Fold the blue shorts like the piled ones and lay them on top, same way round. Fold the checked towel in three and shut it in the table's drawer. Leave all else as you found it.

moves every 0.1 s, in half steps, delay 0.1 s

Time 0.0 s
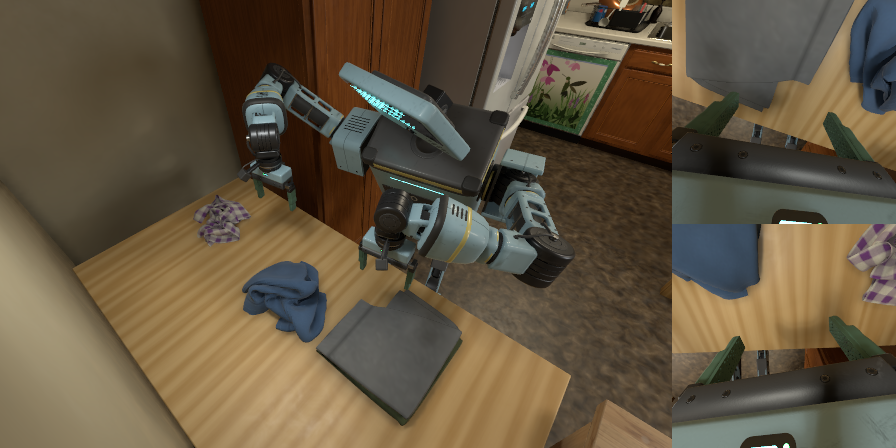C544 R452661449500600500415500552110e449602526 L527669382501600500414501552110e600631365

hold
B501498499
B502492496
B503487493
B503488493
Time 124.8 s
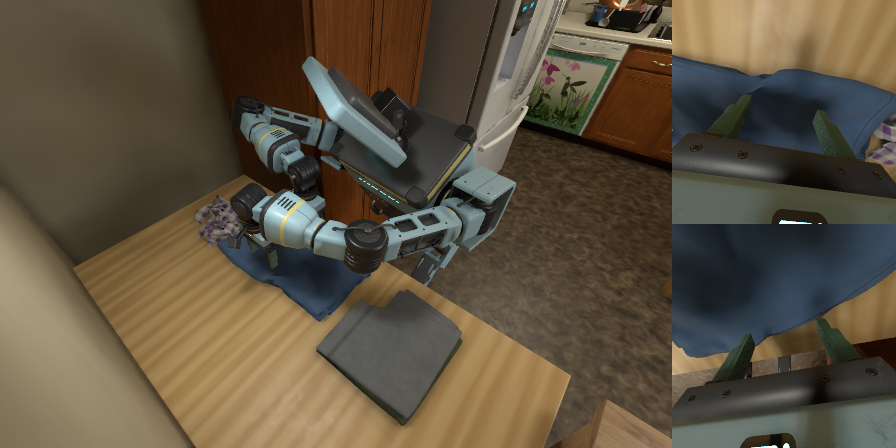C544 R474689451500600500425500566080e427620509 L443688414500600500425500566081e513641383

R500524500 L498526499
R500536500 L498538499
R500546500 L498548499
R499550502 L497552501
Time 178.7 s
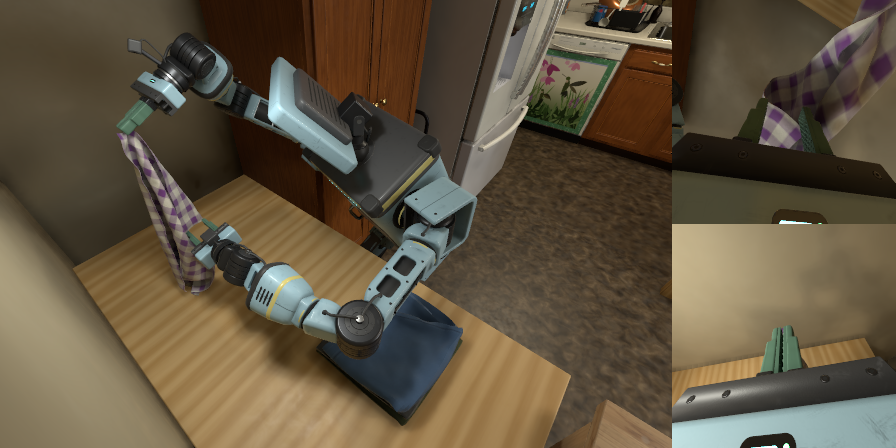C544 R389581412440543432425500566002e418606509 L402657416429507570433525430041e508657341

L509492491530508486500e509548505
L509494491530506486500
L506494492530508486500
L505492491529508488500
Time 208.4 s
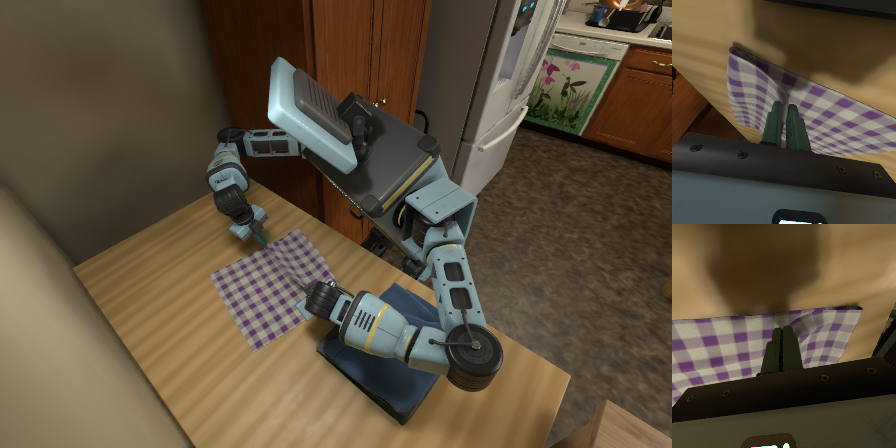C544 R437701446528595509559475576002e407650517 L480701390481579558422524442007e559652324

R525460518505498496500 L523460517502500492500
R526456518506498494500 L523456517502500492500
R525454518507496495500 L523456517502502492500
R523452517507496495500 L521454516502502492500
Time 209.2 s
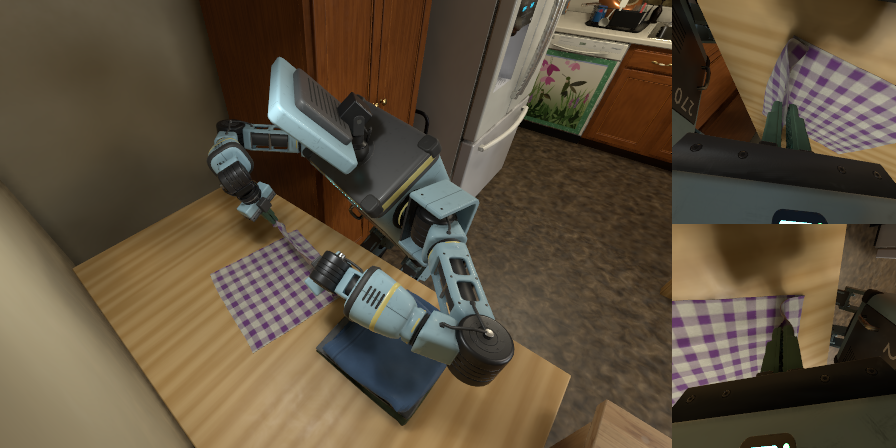C544 R447682453534592518555465576002e407642517 L489682397491580560425534443007e559644324

R516448513507496495500e507452499 L519448512501502489500
R519450512506496494500e508450502 L519452515499502488500
R522452514507498495500e506462501 L521454516499504488500
R526458518510498494500e506466501 L525458520500504487500
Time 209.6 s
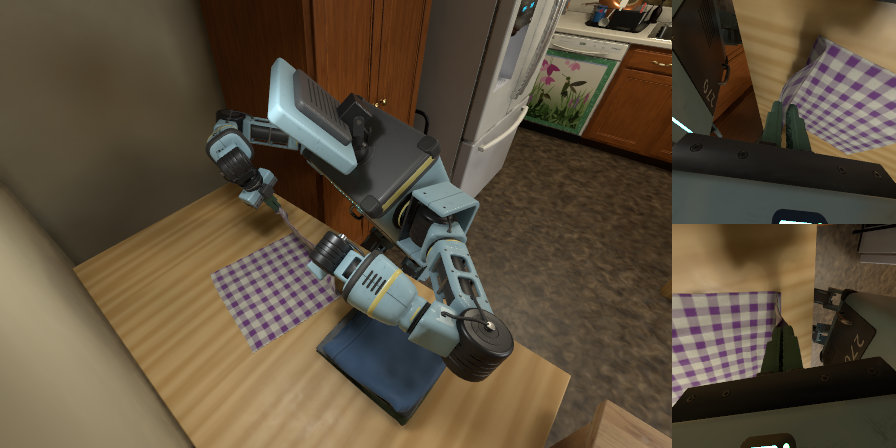C544 R451671456536590523552460576002e408632517 L493671400498580560427539444007e557639324

R531464523511498492500e510464498 L531464523501504485500
R537470529512498490500e508474502 L538472527500506482500
R540478530515496490500 L540478530500508479500
R540498530514496491500 L540498530501506480500
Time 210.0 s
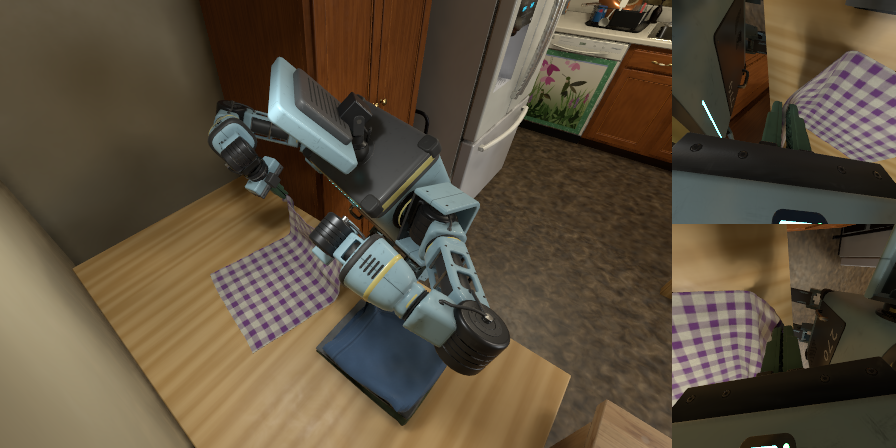C544 R457663461541586530548452573002e410625517 L500663405509580560430548447007e553634325

R540516528512496490500 L539518529504504484500
R538530527512496490500 L538532527503504486500
R534540525511498492500 L534540525503504486500e491512500
R527546521510498494500 L526544518505504487500e491518500
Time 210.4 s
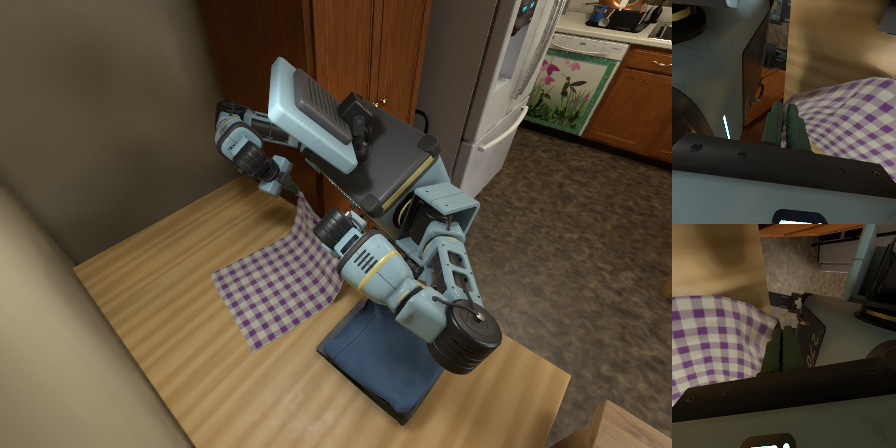C544 R466665468545580540542442570002e409627516 L509665412521577560435557450007e550635325

R519544515510498494500 L519544515504504488500e490522497
R513538509509500496500 L513538509503502490500e493522496
R508528506506500497500 L507528504503502495500e496514498
R503516504 L504516502
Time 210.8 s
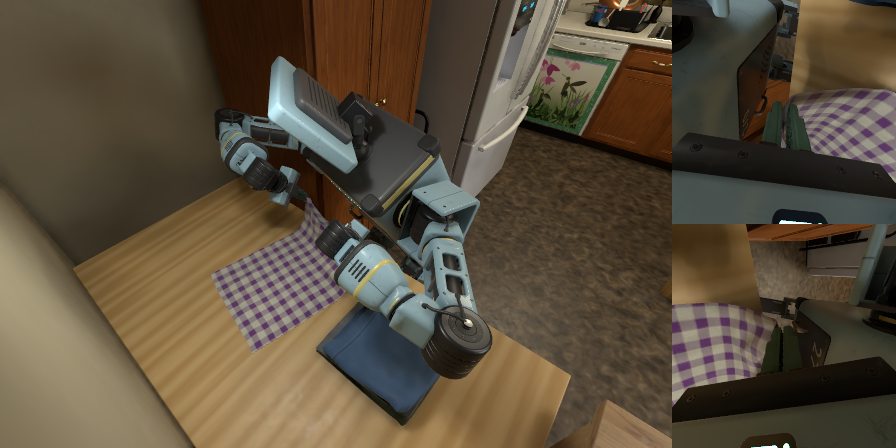C544 R471675471548575546539435565002e408632514 L513675415530573562439564454007e548639325

hold
hold
hold
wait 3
R490500493497500501500 L490500493499498502500
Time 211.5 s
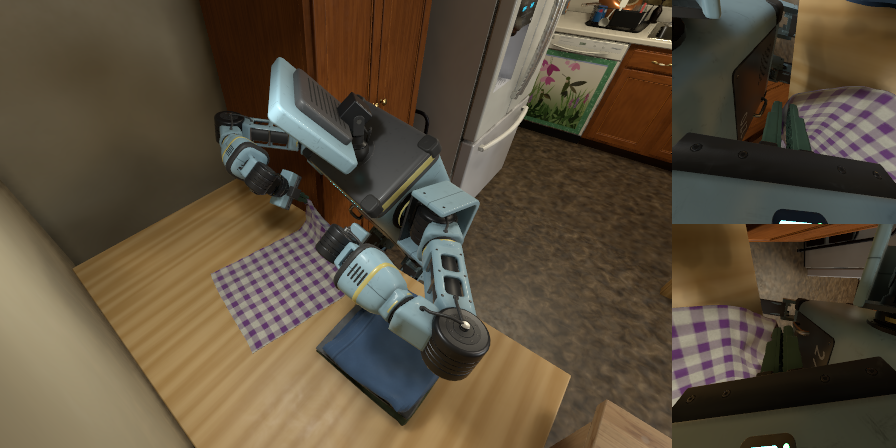C544 R471677472548574547539434564002e408634514 L514677416531572562439565455007e548640325

R481502485494502503500 L479502484499496506500
R471504478493502505500 L469504477498496508500
R465504472490502506500 L463504471499496511500
R461506471490502506500 L461506471498496512500
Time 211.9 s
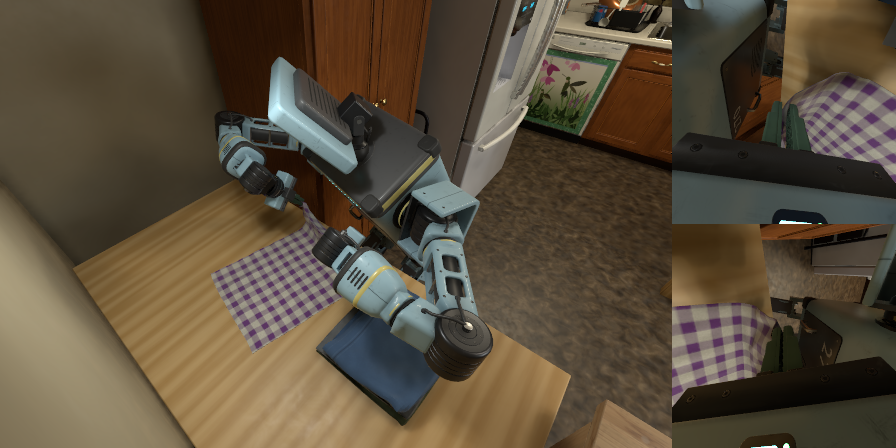C544 R466677468547577543541438567002e408634514 L509677412526574562438562452007e549641324

R461508471489502508500 L461508471497494514500
R461512471489504508500 L460510472496494516500
R461514471488504510500 L462512473498496517500
R460518472488504510500e500498504 L462516473498496517500e513504498
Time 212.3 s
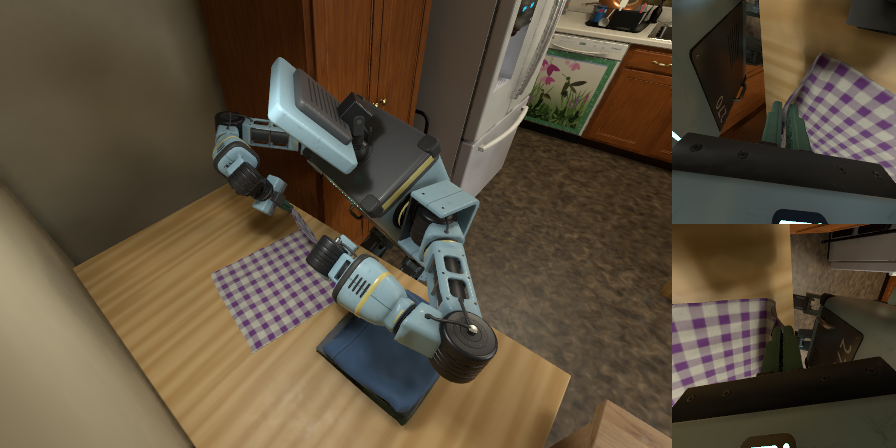C544 R458679461544583535546446571002e408634515 L500679405515578561433554449007e552642324

R460520472487504507500 L465520472498494517500e513504500
R462522473487504507500 L467522473498494517500e513506500
R466524475488506510500 L466524475499496515500
R468526474488506510500 L469528477499496515500
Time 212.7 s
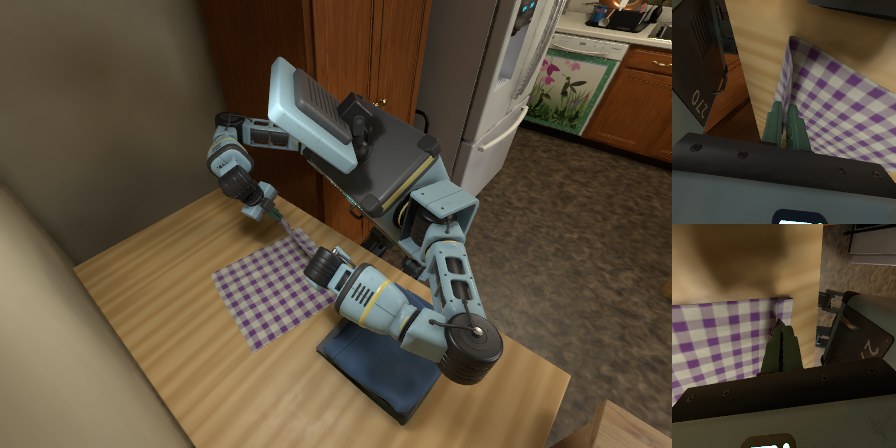C544 R449684455540588526551456574002e408635515 L492684399503579561429544446007e554644324

R470532475489504508500 L469532477499496515500
R471536478489504508500 L471534478497496514500
R471536478491504509500 L472536481497496514500
R473536479491504509500 L474536482499498515500
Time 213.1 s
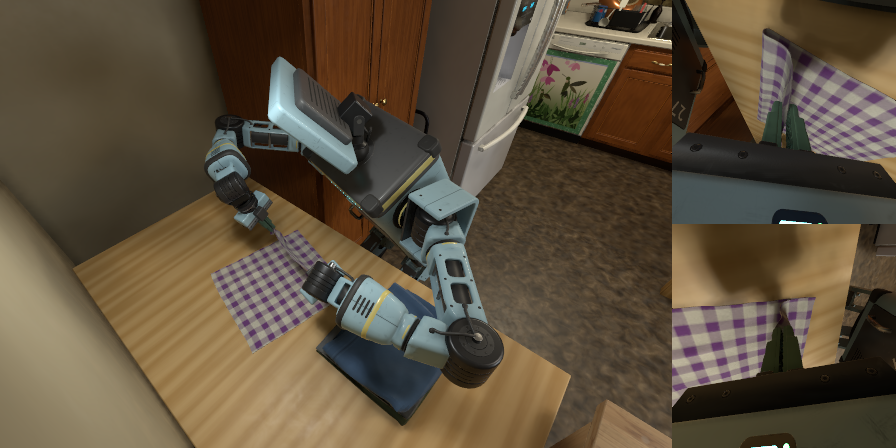C544 R443691450535592517556465575002e407638516 L486691394493580559426535443007e556647324

R476538481492504507500 L476536481500498513500
R475538482493504505500 L477538483500498509500
R477538483494502503500 L478538486498498508500
R482532486495502504500 L483532489499498506500
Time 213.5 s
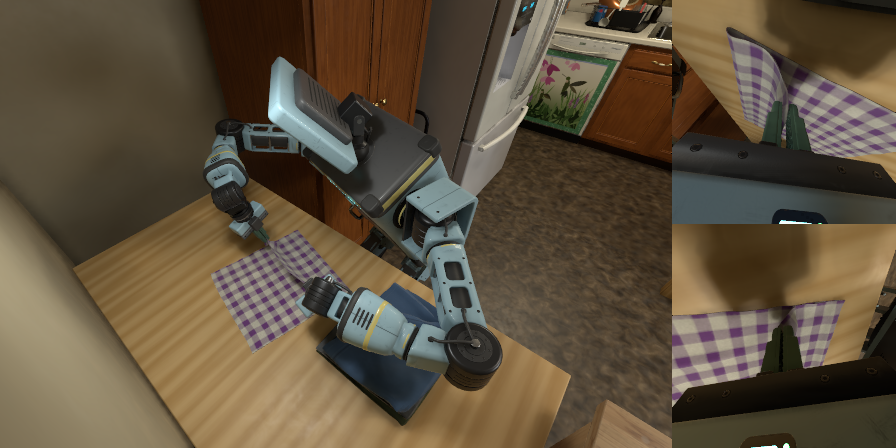C544 R437699446531594511560471575002e407642515 L481699390485580559424529442007e557651324

R489522492496502503500 L490522493500498504500
R495510497 L496510495
R498504499499500502500
R500500500499500502500 L500500500
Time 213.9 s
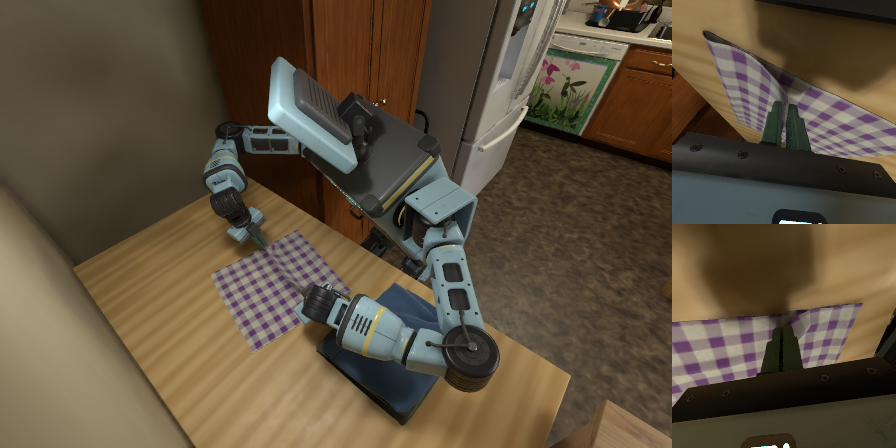C544 R435703444530595509561474575002e407645515 L479703389483579558423526441007e557653324

hold
L500500500
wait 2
R496506495505500496500 L493504496503502495500
R492510494508500493500 L484506492506502489500e475498500
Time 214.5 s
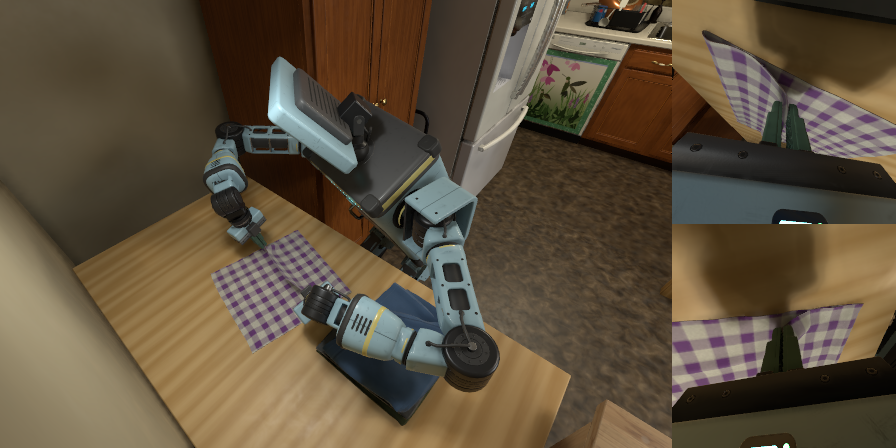C544 R435703444529595509561474575002e407645515 L479703389483579558423526441007e557653324

R489512492511500492500e500502475 L481508490507502488500
R489512492511500492500e501500473 L482508491506502489500
R490510493511500492500 L482508491506500489500
R490510493509500491500 L484506492504500488500
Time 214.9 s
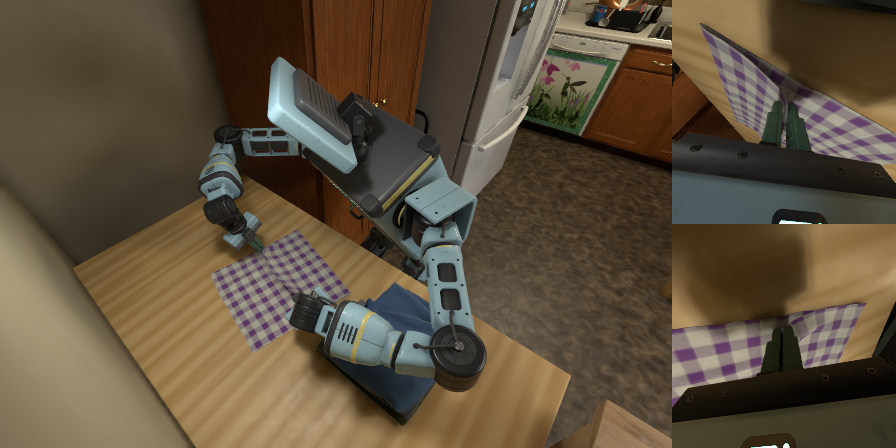C544 R433705442535592516559465573002e407645510 L475705387490578562425535444007e551654324

R493506496506500494500 L489504494504500493500
hold
L500500500500500500500
hold
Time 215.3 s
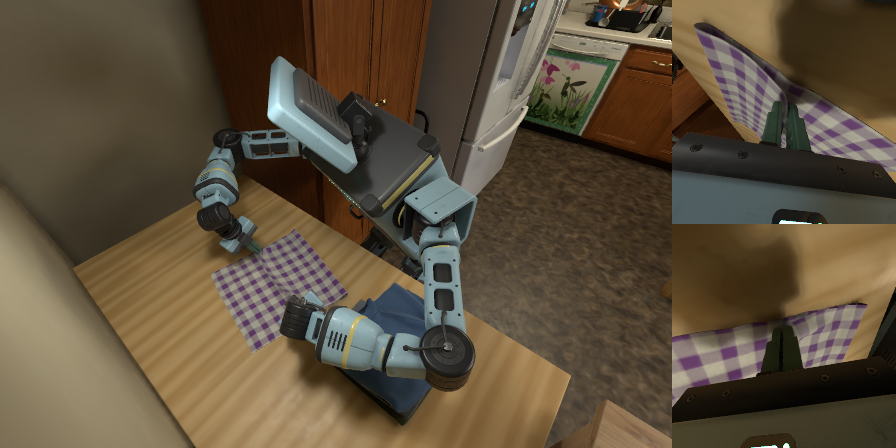C544 R431707441539590520557459571002e407647507 L473706386494576564427541445007e548655325

hold
R500502500500500500528 L500500500500500500526
hold
R500500500
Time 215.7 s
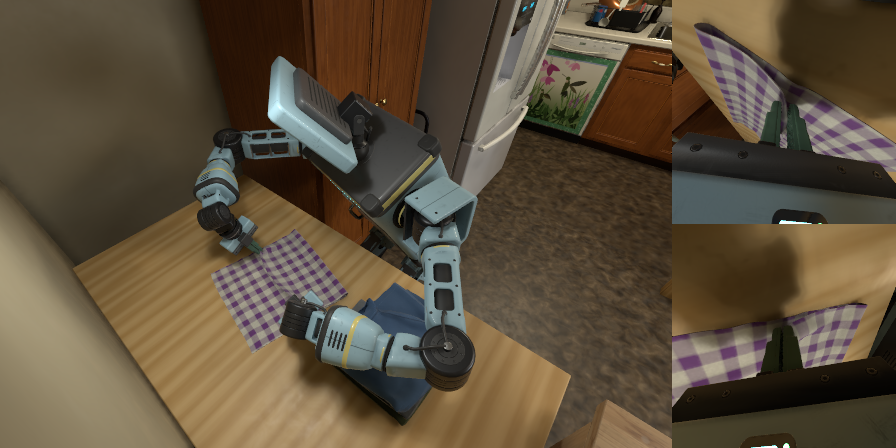C544 R431707441539590520557460571005e407647507 L473706386494577564427541445017e548654325

hold
hold
hold
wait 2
R489490494501500503510 L492490494496502498506
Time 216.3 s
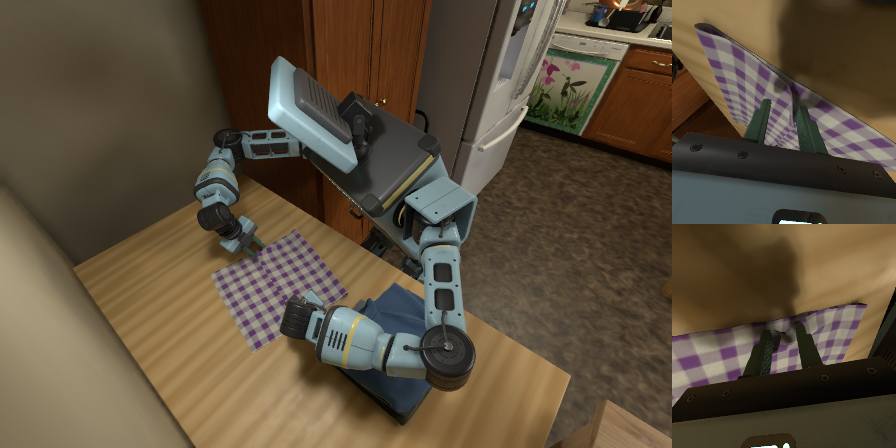C544 R431707441539590520557460571030e407647507 L473706386494577564427540445033e548654325

R478478486501500507500 L482480486494502499500
R467468478499500511500 L473472479486504501500
R459464474495502513500 L468468472480504503500
R458462473491504518500 L464462470475504505500
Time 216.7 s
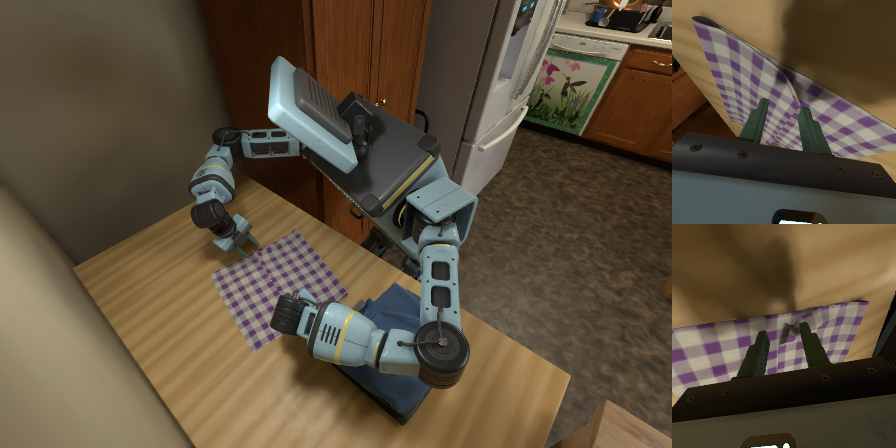C544 R426701438534592519560463571040e407644504 L468701382495581558425536444039e544652325

R460460472487506520500 L462462469470506505500
R462464473487506520500 L461464471468506506500
R460470472487508520500 L461470471468504506500
R461482471487508520500e501480498 L462482469468504506500
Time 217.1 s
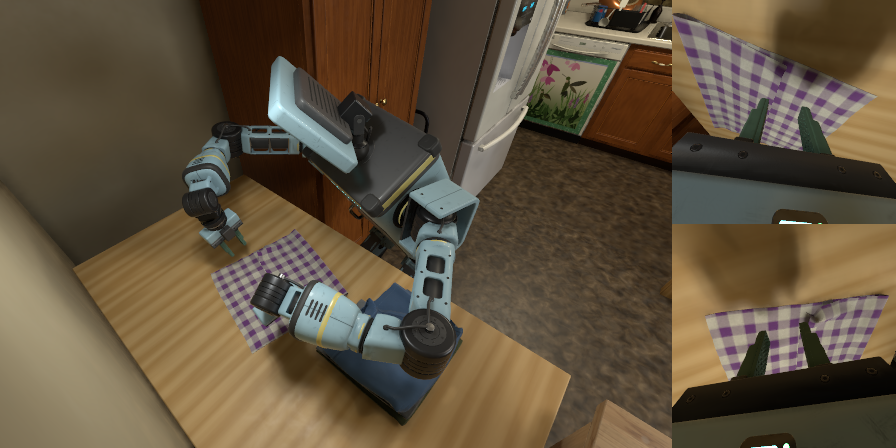C544 R417693432520597509567479571040e408639504 L460693375494592539422520440039e536644327

R464490470487508520500e503484499 L464490470468504506500
R464496470489510521500e503488495 L464496470468502506500e467468516
R461500471489512521500e502492492 L463500471468500506500
R461500471491512522500e503490490 L461500471466500505500
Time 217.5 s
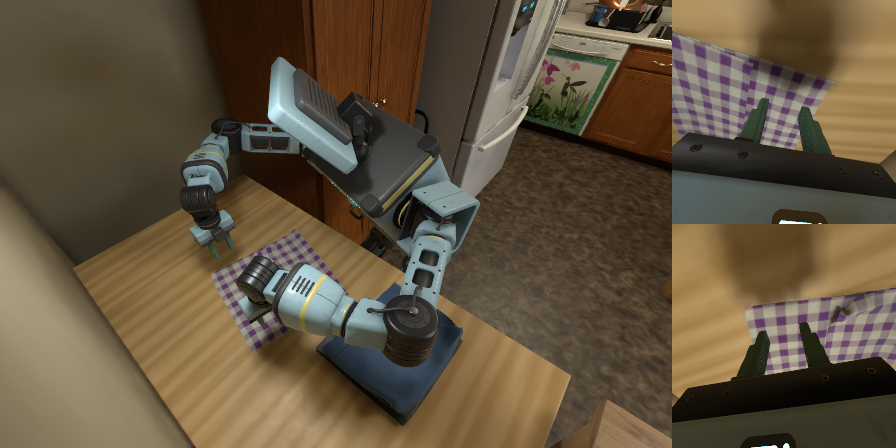C544 R409691425505600499574497567040e408635503 L452691368491598516420503439039e529638330

R466500471491512522500 L465502472469500504500
R472500476491510518500 L472500476474498502500
R480500483493508512500 L480500483481498501500
L489498492490500502500
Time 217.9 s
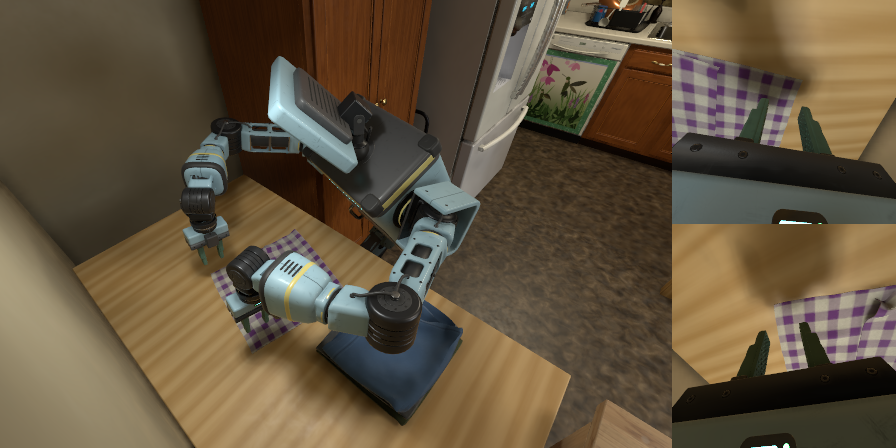C544 R402691419491599493579512560040e409634501 L445691362490599494421488440039e521633334

hold
R500500500
hold
R500502500500500500492 L500502500500500500493
R496508500501500498500 L496508495501500498500
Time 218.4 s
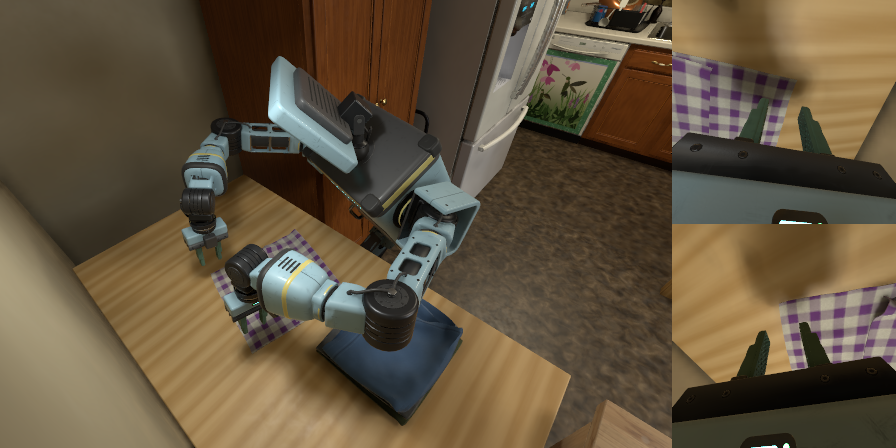C544 R401691419489599492579514559040e409634500 L444691362489599492421486440039e520632335

R491516500504502497500 L491516491505500496500
R489524499506504494500 L487526486506500494500
R490530497505504491500 L485532485506500492500
R489534499505504491500 L487534486506500492500
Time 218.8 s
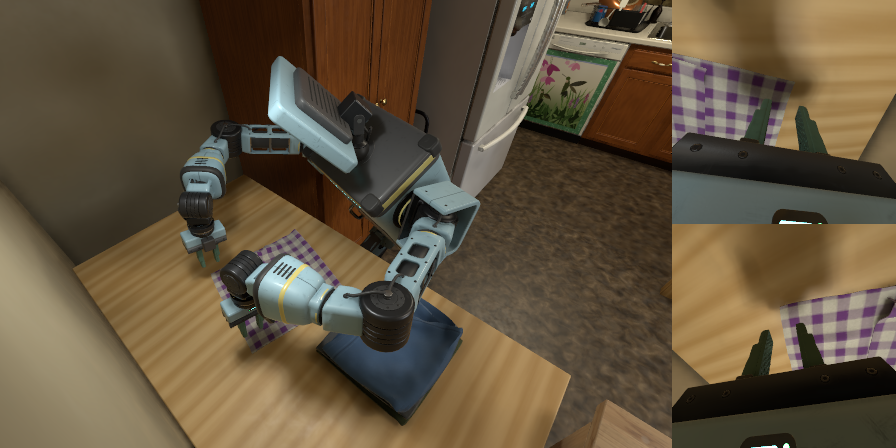C544 R400694419491599494580510558032e409636498 L443694360492600494421490440032e518635335

R491534500506504492500 L489534490506500492500
R496536500506502492500 L494534494506500494500
R498536499504502493500 L497536496504500493500
R500538500502502496500e500514491 L499538497
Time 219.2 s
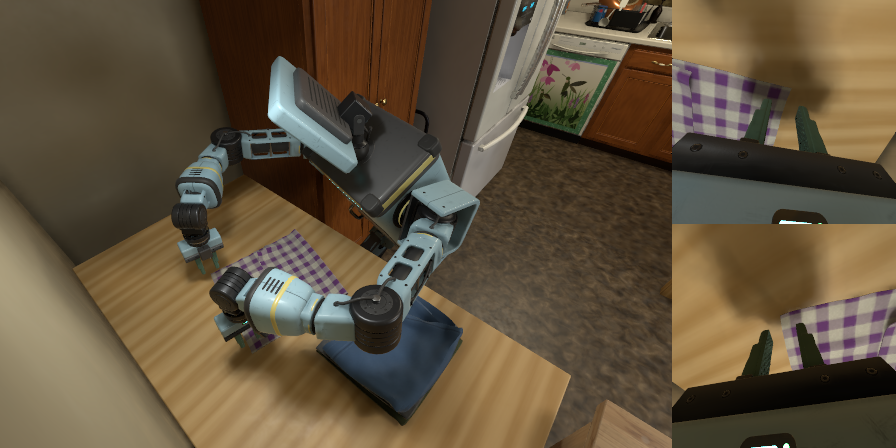C544 R398702418498600499582502557032e409641495 L441702357498600499420498440032e515639336

R500536500 L500538500
R500530500 L500530500
R500522500 L500522500
R500512500 L500512500
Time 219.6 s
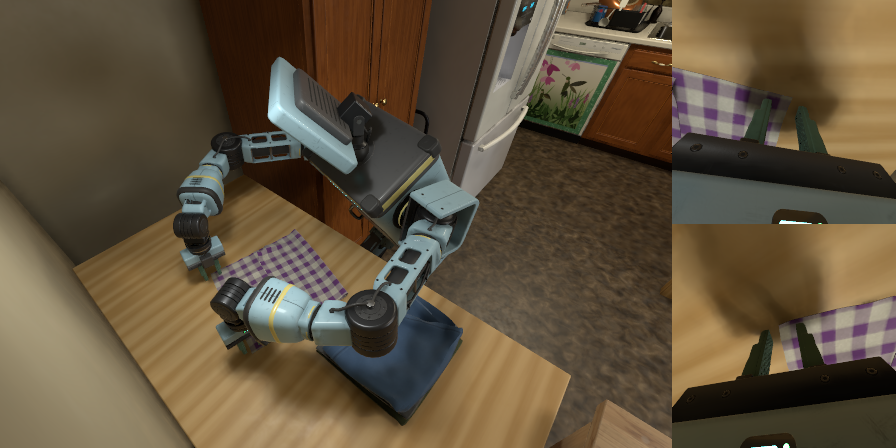C544 R398710418500600500583500556032e409644494 L440710357500600500420500440032e513643337

hold
hold
hold
L498504499
R500508500 L498508499
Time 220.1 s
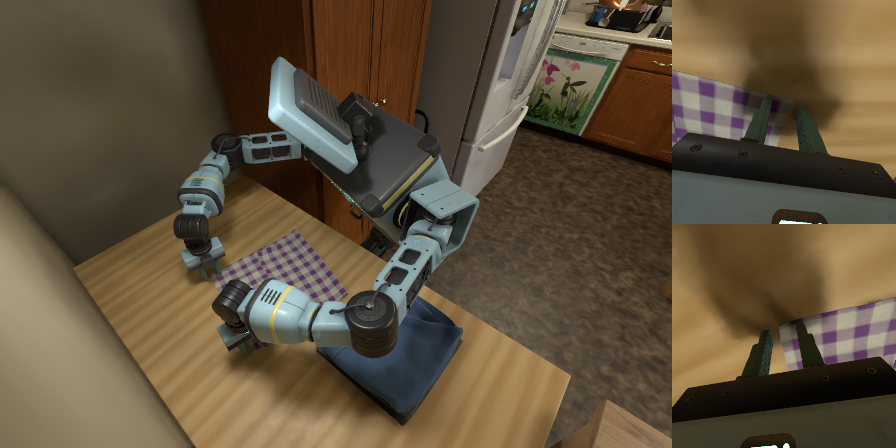C544 R398710418500600500583500556032e409644493 L441711357500600499420500440032e513644337

L500508500
hold
hold
R500508500500500500496 L500506500502500501496
hold
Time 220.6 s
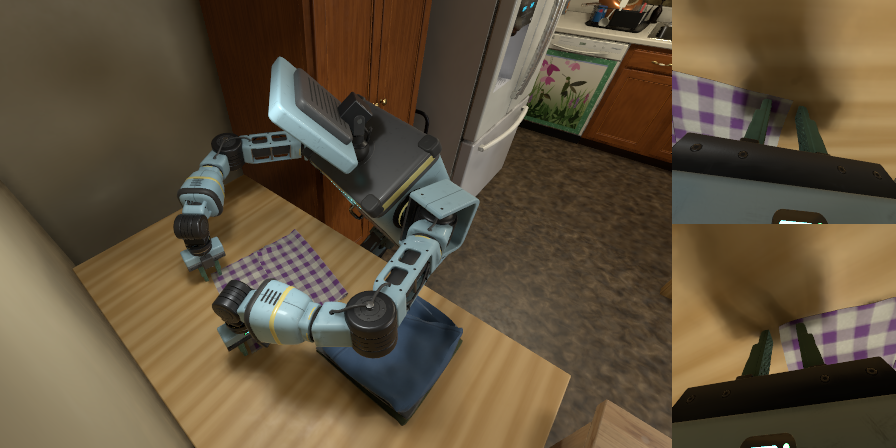C544 R398710418500600500583500556032e409644493 L440711357500600499420500440032e513645337

R498508499500500500496 L498506499500500500496
hold
R497508501499500502496 L498506499500500500496
hold
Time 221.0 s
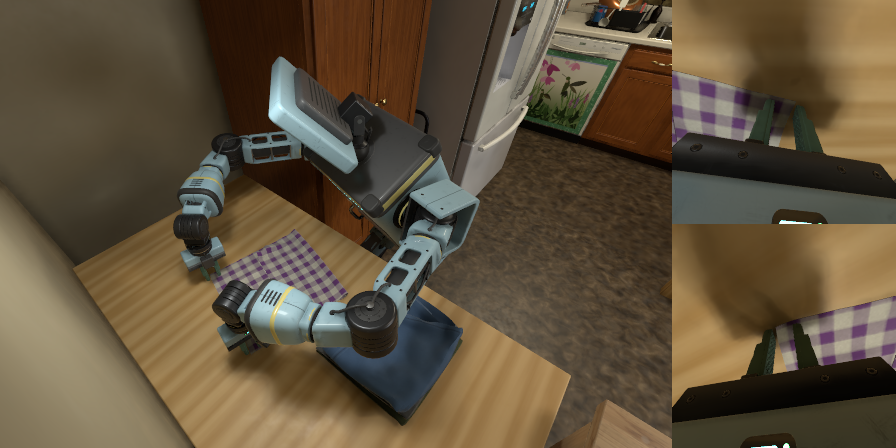C544 R398710418500600500583500556024e409644493 L440711357500600500420500440026e513645337

R497508501500500500496 L498506499500500500496
hold
R498508499500500500496 L500506500500500500496
hold
